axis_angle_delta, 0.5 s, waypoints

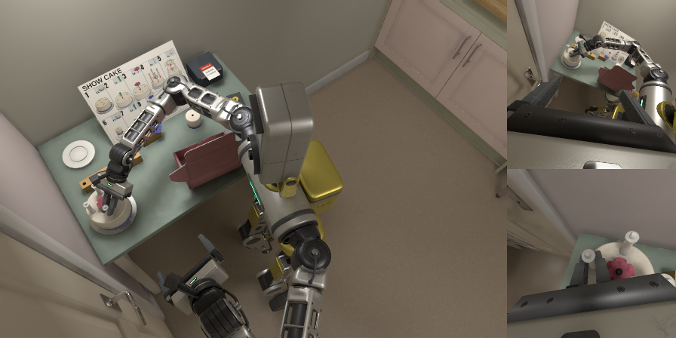R 552 -217 131, 54 46 -70, 65 -76 1, 14. L 345 139 496, 17 -80 -57, -92 -33 19, 110. Base. Camera 293 392 1360, -18 -41 -89, -93 38 2

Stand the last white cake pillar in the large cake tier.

right position: 0.0 0.0 -1.6; rotation: -0.38 0.93 -0.01 0.9; gripper: 1.0
left position: 0.1 0.0 0.0; rotation: -0.02 1.00 0.04 0.1
base: 0.0 0.0 0.0
